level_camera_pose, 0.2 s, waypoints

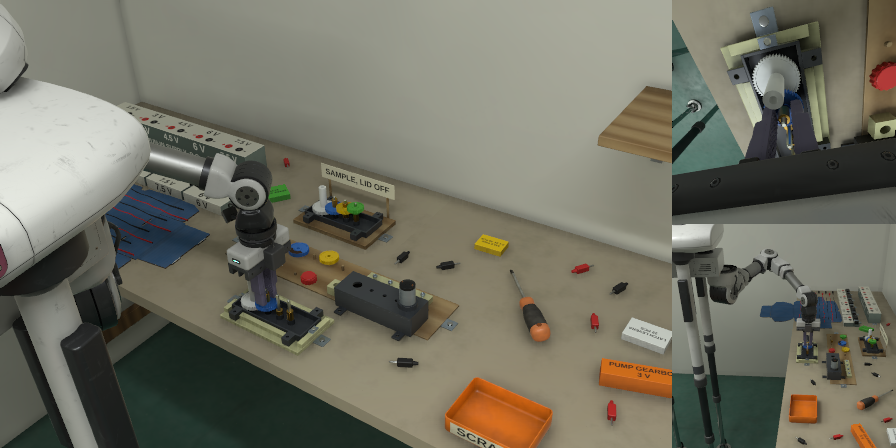R -177 841 1072, 0 100 -1, 60 1 80, 17. Camera 892, -3 55 84, 100 6 0
R456710518500600499560501580017

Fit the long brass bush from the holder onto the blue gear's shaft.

R456710518500600499560501580023
